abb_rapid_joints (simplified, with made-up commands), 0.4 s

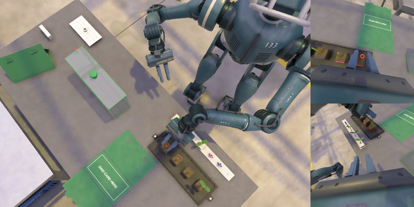R joints 8 53 16 132 -92 83 -15, 395 -245 171, 47 60 -64, 79 -61 0, 20. L joints 70 0 -65 71 29 -74 -133, 634 -85 119, 69 -20 -70, -28 -96 0, 25. Torso joints 335. Base. Camera 778 -52 1160, -25 -16 -95, -53 85 0
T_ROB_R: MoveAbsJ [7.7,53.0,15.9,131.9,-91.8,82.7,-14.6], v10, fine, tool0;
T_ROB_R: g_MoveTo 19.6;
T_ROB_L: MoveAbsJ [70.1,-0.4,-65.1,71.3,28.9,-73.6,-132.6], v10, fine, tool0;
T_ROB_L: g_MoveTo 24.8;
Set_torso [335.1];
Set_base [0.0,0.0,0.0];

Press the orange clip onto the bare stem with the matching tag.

T_ROB_L: MoveAbsJ [69.6,-0.6,-65.4,70.4,28.4,-72.2,-132.5], v20, fine, tool0;
T_ROB_L: g_MoveTo 0.0;
Set_base [0.0,0.1,0.0];
